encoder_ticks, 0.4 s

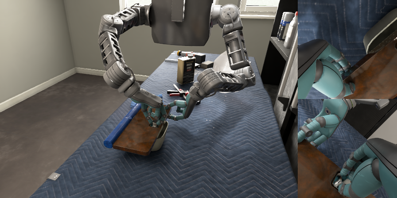R joints 87 6 -113 45 -27 57 95, 621 44 97, -1 13 -99, -15 98 13, 14, tips 16 32 124, 24 61 125, 6 61 125, -10 43 56. L joints 25 22 -25 96 65 -94 116, 499 63 79, -13 -95 -29, -4 -29 96, 15, tips 15 -36 123, 24 -66 126, 7 -66 126, -10 -43 56. Torso joints 286. Camera 1249 249 530, -84 -30 -46, -34 94 -1
3036,2120,757,2554,1737,2695,3134,14,16,32,124,24,61,125,6,61,125,-10,43,56,2328,2304,1763,3144,2787,975,3370,15,15,-36,123,24,-66,126,7,-66,126,-10,-43,56,286

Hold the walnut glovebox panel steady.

3031,2121,754,2557,1733,2691,3133,0,17,49,119,23,53,122,6,53,122,-10,43,56,2327,2305,1764,3148,2789,974,3373,0,16,-48,119,22,-56,123,6,-56,122,-11,-43,56,285
